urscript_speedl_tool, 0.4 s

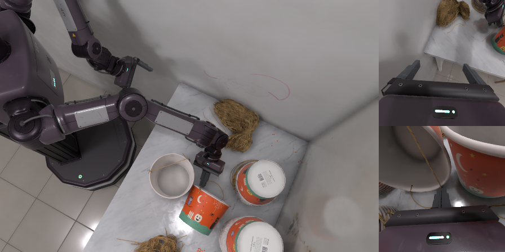R 55 1242 153, -24 65 -72, -86 21 47, 0. L -174 1106 531, 67 73 -11, -22 6 -97, 110. Camera 1262, 0 95 30, 100 0 0

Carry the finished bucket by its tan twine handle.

speedl(in_tool([0.005, -0.006, -0.020, -0.01, 0.00, 0.01]), a=5) # right
rq_move(255) # right
speedl(in_tool([0.000, 0.000, 0.000, 0.00, 0.00, 0.00]), a=5) # left
rq_move(0) # left
